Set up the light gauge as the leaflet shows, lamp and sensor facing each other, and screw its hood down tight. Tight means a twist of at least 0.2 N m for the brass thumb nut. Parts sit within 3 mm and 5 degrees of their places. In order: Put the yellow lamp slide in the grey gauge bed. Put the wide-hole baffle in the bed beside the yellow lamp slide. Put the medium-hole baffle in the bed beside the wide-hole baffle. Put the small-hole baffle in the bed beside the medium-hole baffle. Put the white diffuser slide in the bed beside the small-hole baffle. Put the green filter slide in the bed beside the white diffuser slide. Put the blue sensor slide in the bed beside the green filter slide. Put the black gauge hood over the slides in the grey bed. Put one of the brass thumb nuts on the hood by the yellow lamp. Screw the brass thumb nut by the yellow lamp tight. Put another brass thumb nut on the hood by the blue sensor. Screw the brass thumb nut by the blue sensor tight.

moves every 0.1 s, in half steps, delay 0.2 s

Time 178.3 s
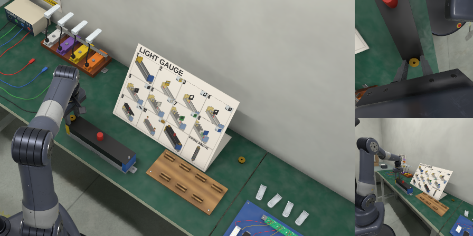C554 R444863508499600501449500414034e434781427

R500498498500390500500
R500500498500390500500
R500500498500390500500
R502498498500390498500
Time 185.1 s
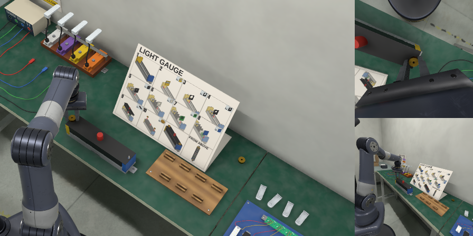C554 R444863508500600502400500492024e434781426

hold
R500498500500492500500
R500498498500456500500
R500498498500416500500
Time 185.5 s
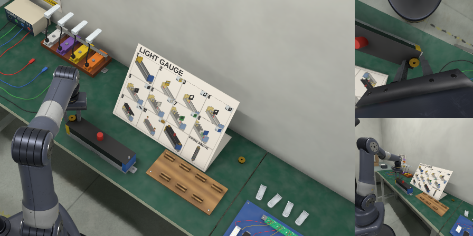C554 R444863508500600501400500490034e434781427

R502498498500398500500
R502500498500396500500
R500500498500396500500
R500498498500394500500
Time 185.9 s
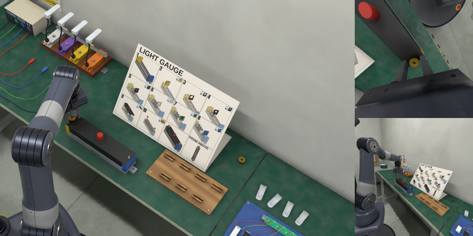C554 R444863508499600501429500429034e434781427

R500498498500396498500
R500500498500396498500
R500500498500396500500
R502498498500394500500
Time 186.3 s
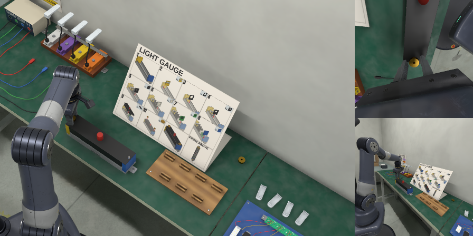C554 R444863508500600501490501401034e434781427

R502498498500396500500
R500498498500394500500
R500500498500396498500
R500500498500396498500
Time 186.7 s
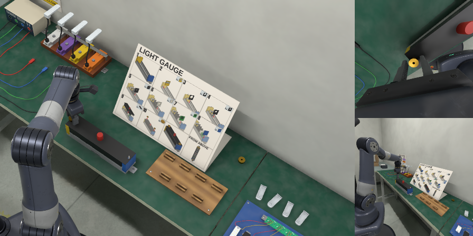C554 R444863508499600501564501423034e434781426

R500498498500396500500
R500498500500396500500
R502500500500396498500
R500500498500394498500
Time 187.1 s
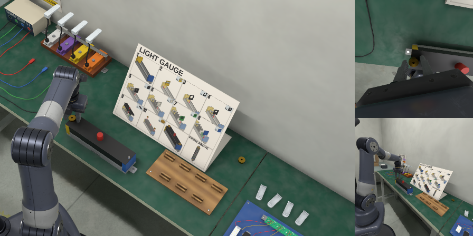C554 R444863508499600501600501490034e434781426

R500498498500396498500
R500498498500396498500
R500500498498394498500
R500500498498394500500
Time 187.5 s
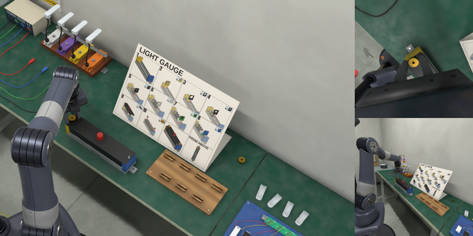C554 R444863508500600501577499563034e434781426

R502498498500396500500
R502498498500404500500
R500498498500440500500
R500500498500478500500
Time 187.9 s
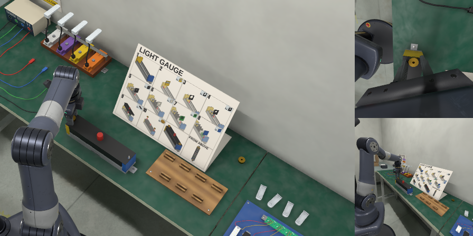C554 R444863508500600501510499599034e434781427

hold
hold
R500498498500500500466
hold
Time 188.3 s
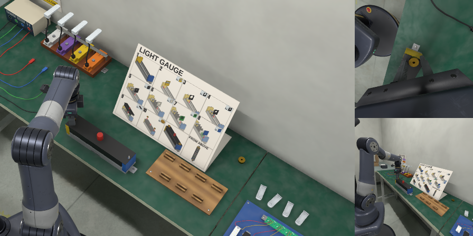C554 R444863508499600501492499600034e434781427

hold
hold
R500500498502508500500
R500500498502542500500
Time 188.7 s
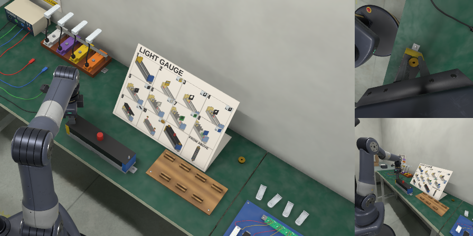C554 R444863508499600501492499600024e434781427

R500500498500580500500
R500500498500600500500
R502500498500602502500
R502500500502602502500
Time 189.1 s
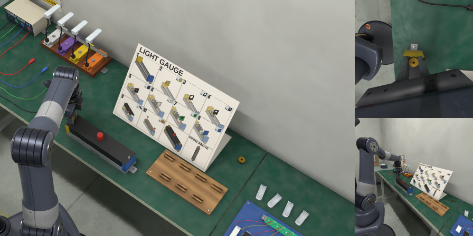C554 R444863508500600501541499591024e434781426

R502500500502600500500
R502500500500602500500
R502500500500602500500
R502500500502600500500
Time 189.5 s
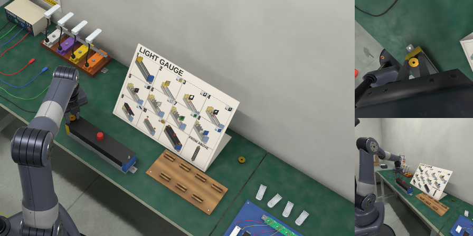C554 R444863508500600501593500538024e434781426

R502500500502602500500
R502500500502602502500
R502500500502602502500
R502500500502604500500
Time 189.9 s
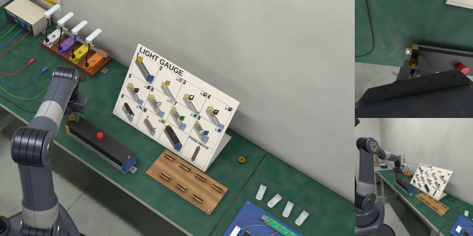C554 R444863508500600501596500473024e434781426

R504500500502604500500
R504500500502602500500
R504498500502602500500
R504498498502602502500
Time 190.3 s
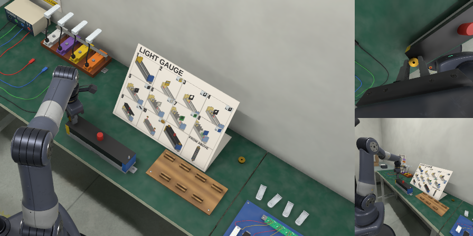C554 R444863508500600501550501414024e434781427

R504500498502602502500
R504500498502602500500
R504500498500598500500
R504500498500578500500
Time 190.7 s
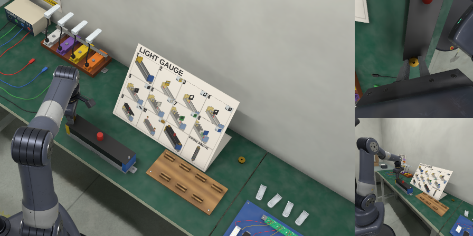C554 R444863508499600501468500405024e434781427

R504500498500560500500
R502498498500550500500
R502498498500546498500
R502498500502528498500
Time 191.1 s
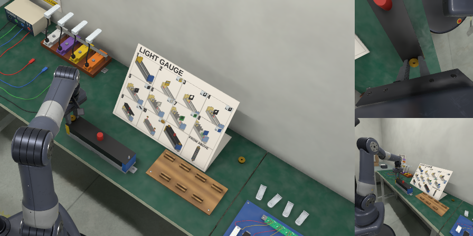C554 R444863508499600500430500428025e434781427

R502500500502510500500
hold
hold
R502498500500500500510
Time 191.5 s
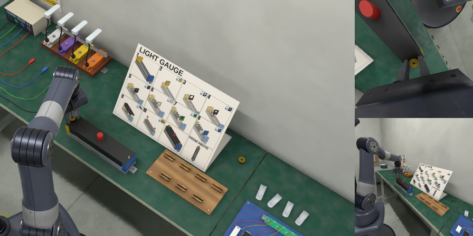C554 R444863508499600501419500441025e434781426

R502498500500500500506
hold
R500500498
R502500496500490500500
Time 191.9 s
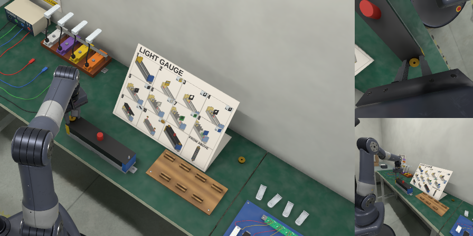C554 R444863508499600501419500442031e434781427

R505500492500476500500
R509498489500466500500
R511498489500464500500
R511500493500472500500
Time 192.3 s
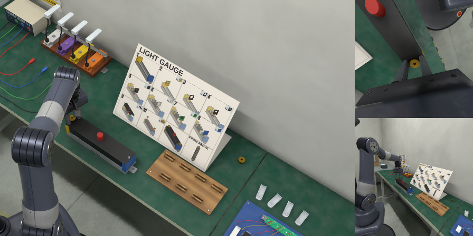C554 R445863507499600501429500430031e435781426

R506500497500486500500
hold
hold
R500498498502500500485
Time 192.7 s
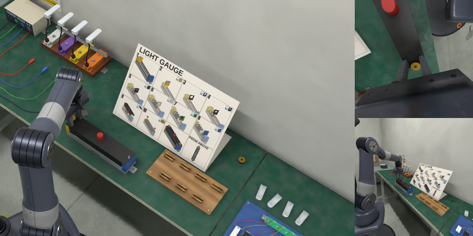C554 R446863506499600500438500421031e435781425

hold
R500498498500500500500
hold
hold
hold
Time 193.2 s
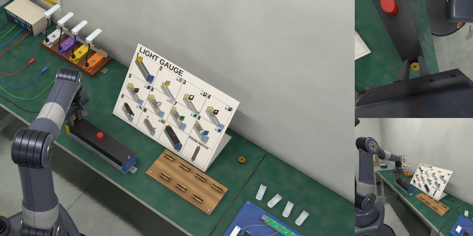C554 R446863506499600501438500421024e435781425

R500498500500516500500
R498498500500530500500
R498500498502536500500
R496500500502538500500
R496500502502538500490
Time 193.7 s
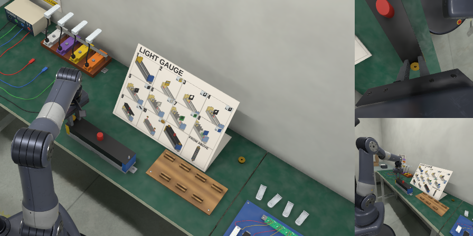C554 R446863506499600500430500428024e435781425

R496500504502538500500
R494500503502538500500
R493500505504538500500
R493500507504538502500
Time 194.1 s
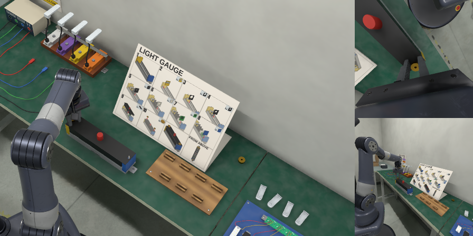C554 R446863505500600500414500449023e434781425

R493500509504538502500
R493498509504538500500
R495498512504534500500
R497498514506522501500
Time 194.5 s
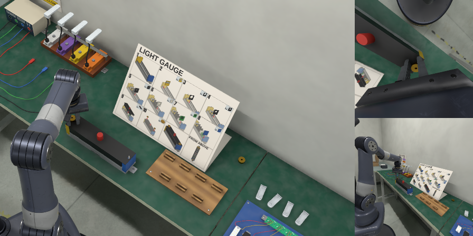C554 R445863504500600499402500478020e434781424

hold
hold
R499498506
R500500496506498501510
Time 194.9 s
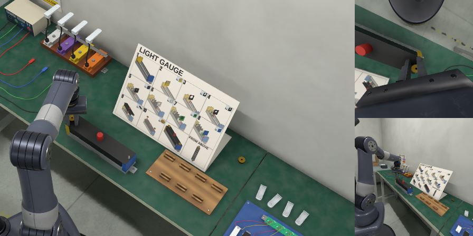C554 R444863503500600499400500491017e434780424

R505498494504486500500
R506498499502470500500
R508498501500462500500
R508500499500462500490
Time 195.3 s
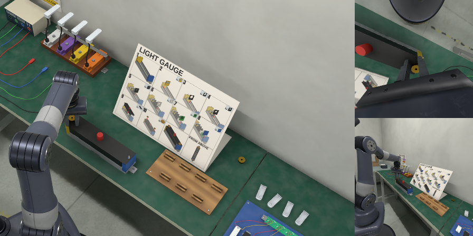C554 R445863503500600501401500483027e434780422

R508500499500462500500
R506500501500460500491
R506498503500460500500
R508498503500462500500
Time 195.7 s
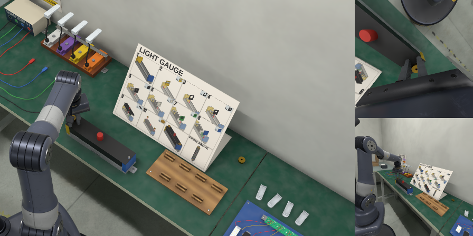C554 R446863503499600501411500455014e434780423

R508500503500462500500
R506500505500464500500
R495500510500478500500
R487498513502496500500
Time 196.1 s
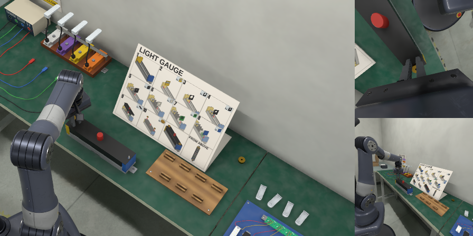C554 R448863504499600501427500431013e435780424

R482498516502516500500
R480498518502532500500
R478498518504540502500
R478498520508542505500
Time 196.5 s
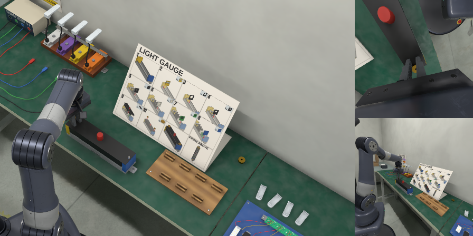C554 R448863504501600499427500432014e435781425

R480500522508542505500
R480500522508542505500
R479500524510542505500
R479500526510542503500
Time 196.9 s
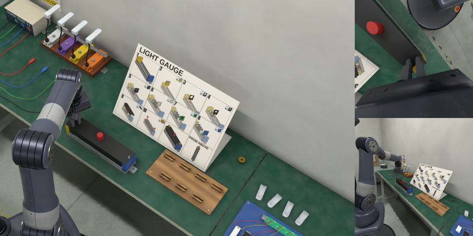C554 R447863504501600497412500453012e435781426

R479500528510542503500
R479500530512538505500
R480500532512526505500
R482500532
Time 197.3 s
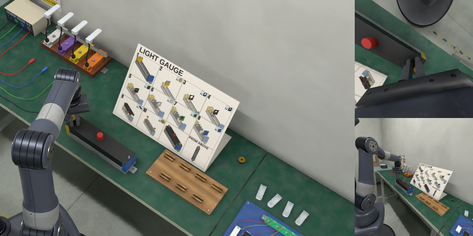C554 R446863503502600496402501480010e434781425

hold
hold
R480500532
R478500534
R478500534
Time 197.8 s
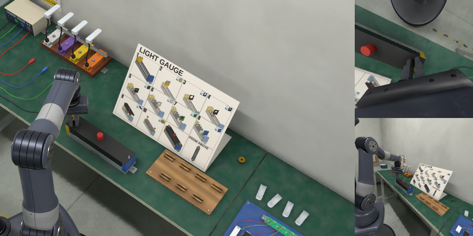C554 R446863503501600496400501491009e434781425

R484498533
hold
hold
R494496515512500503518
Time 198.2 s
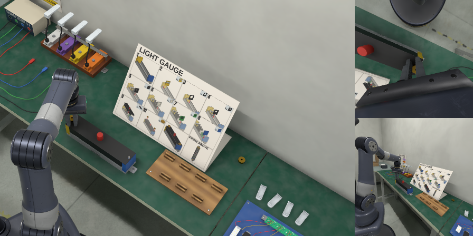C554 R444863503501600496400501491012e434781425

R502494500512500503522
R504478498
R503466494
R500474496
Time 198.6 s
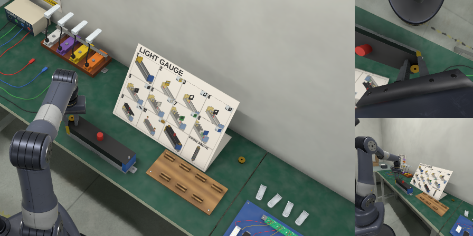C554 R444863503500600500400500491032e434780422

hold
hold
R502498498
R502498498500492500500
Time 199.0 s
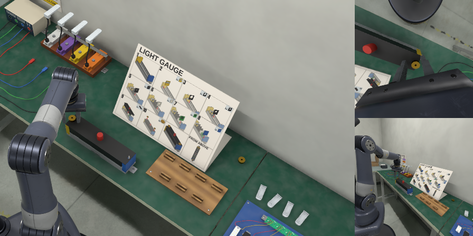C554 R444858503499600501400499491037e434780420

R500498498500454500500
R500500498500412498500
R500500498500392498500
R500494498500398500500
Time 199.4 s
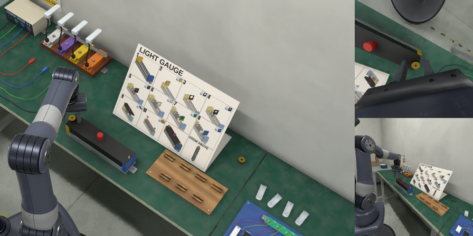C554 R444858503499600501405500468037e434780420

R502470498498434500500
R513448495498468498500
R542452486497480494500
R577468478495474491500
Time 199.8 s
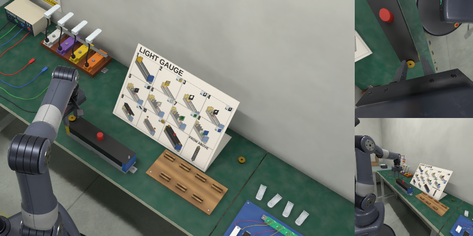C554 R444856503500600501439500421037e434780420

R598486472493468491500
R608494469493466489510
R610500470495466487500
R612500470496466485500
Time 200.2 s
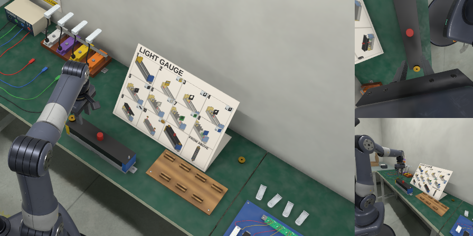C554 R461848498506600497458500409037e435780418

R610500470496466485500
R610500472498466486500
R612500472498464486500
R610500472498464486500
